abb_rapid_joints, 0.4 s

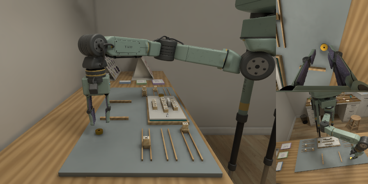R joints 35 99 -88 73 -82 95 -47, 839 14 77, -1 0 -100, 100 -10 -1, 38. Torso joints 616. Base. Camera 811 582 340, -18 -94 -30, -98 19 -2
MoveAbsJ [35.4,98.8,-88.1,72.7,-81.8,94.9,-46.7], vmax, fine, tool0;
g_MoveTo 38.0;
Set_torso [615.8];
Set_base [0.0,0.0,0.0];

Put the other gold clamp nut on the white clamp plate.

MoveAbsJ [34.0,98.4,-88.4,70.9,-82.5,94.4,-51.6], vmax, fine, tool0;
Set_base [-0.2,0.1,0.0];
